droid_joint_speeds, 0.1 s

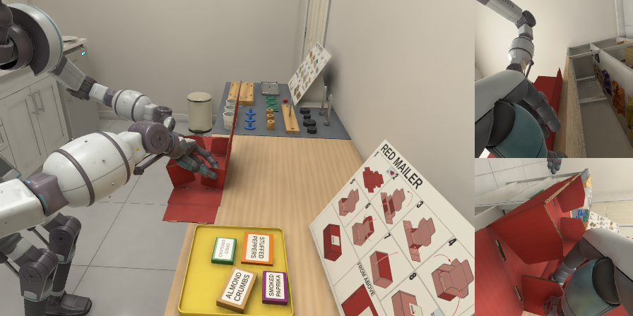R joints 79 53 -63 116 56 -39 -48, 743 -105 922, 75 2 -66, -5 100 -2, 0, tips 22 49 153, 31 67 154, 5 64 154. L joints 12 55 -7 108 148 -42 -171, 595 285 824, 87 -42 -24, 35 89 -29, 31, tips 22 -32 154, 30 -83 154, 6 -84 155. Torso joints 440. Base. Camera 848 -1011 1460, -3 88 -47, 100 4 3

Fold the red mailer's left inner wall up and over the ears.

[0.00, -0.01, 0.00, 0.00, -0.01, 0.00, 0.00, 1.00, 0.000, 0.000, 0.000, 0.000, 0.000, 0.000, 0.000, 0.000, 0.000, 0.00, -0.02, 0.00, -0.01, -0.02, -0.02, 0.01, 0.74, 0.000, 0.000, 0.000, 0.000, 0.000, 0.000, 0.000, 0.000, 0.000, 0.003, 0.000, 0.000, 0.00]
